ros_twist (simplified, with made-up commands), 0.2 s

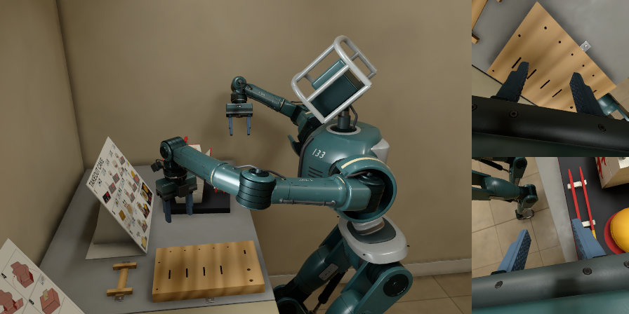R 277 -508 219, 7 57 -82, 99 -11 0, 60. L 539 56 175, 0 -1 -100, -88 -48 0, 60. Base. Camera 507 1230 836, -11 -92 -38, -99 13 -2

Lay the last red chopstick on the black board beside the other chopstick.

finished: true
